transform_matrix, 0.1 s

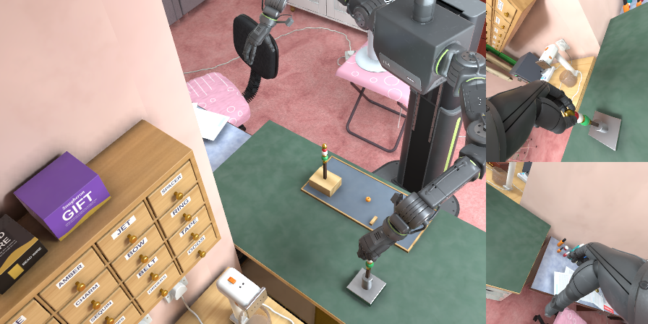R 456 -349 316, 0 0 -100, 100 0 0, 81, tips 13 -10 103, 18 89 104, 3 90 105, -11 90 102, -24 88 86. L 646 444 214, -2 1 -100, -94 35 2, 7, tips 14 -29 104, 21 -48 105, 5 -49 105, -8 -34 49, -18 -33 44. Base. Camera 1162 920 1433, -26 -60 -76, -83 53 -14
right matrix: -0.001 1.000 -0.002 0.456 1.000 0.001 0.001 -0.349 0.001 -0.002 -1.000 0.316; gripper: 0.081; thumb: 0.013 -0.010 0.103; index: 0.018 0.089 0.104; middle: 0.003 0.090 0.105; ring: -0.011 0.090 0.102; little: -0.024 0.088 0.086
left matrix: -0.349 -0.937 -0.016 0.646 -0.937 0.349 0.012 0.444 -0.006 0.019 -1.000 0.214; gripper: 0.007; thumb: 0.014 -0.029 0.104; index: 0.021 -0.048 0.105; middle: 0.005 -0.049 0.105; ring: -0.008 -0.034 0.049; little: -0.018 -0.033 0.044
base: 0.000 0.000 0.000

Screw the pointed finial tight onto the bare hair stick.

right matrix: -0.001 1.000 -0.003 0.456 1.000 0.001 0.001 -0.349 0.001 -0.003 -1.000 0.316
left matrix: -0.582 -0.813 -0.003 0.647 -0.813 0.582 0.000 0.442 0.002 0.002 -1.000 0.213; gripper: 0.000; thumb: 0.014 -0.031 0.103; index: 0.020 -0.047 0.104; middle: 0.004 -0.047 0.104; ring: -0.008 -0.034 0.050; little: -0.018 -0.033 0.045
